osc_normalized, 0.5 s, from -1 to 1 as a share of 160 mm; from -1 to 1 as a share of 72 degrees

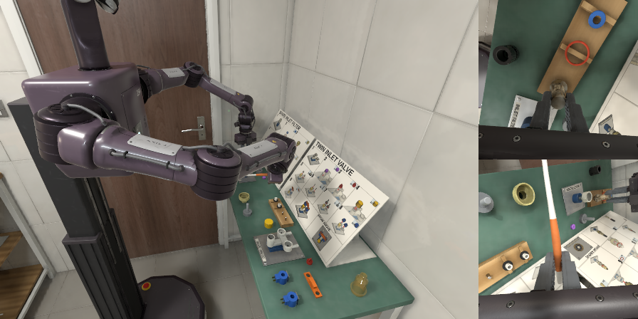R 567 115 175, 0 69 -73, 5 73 69, 9. L 505 481 79, 0 0 -100, 92 38 0, 19. Base. Camera 380 -691 701, 7 87 -49, 100 -8 0

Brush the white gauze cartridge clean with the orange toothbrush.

[-0.430, -0.213, -0.003, -0.253, 0.265, -0.350, 1.00, -0.101, -0.283, 0.553, -0.087, -0.015, -0.190, 0.99, 0.000, 0.000, 0.000]
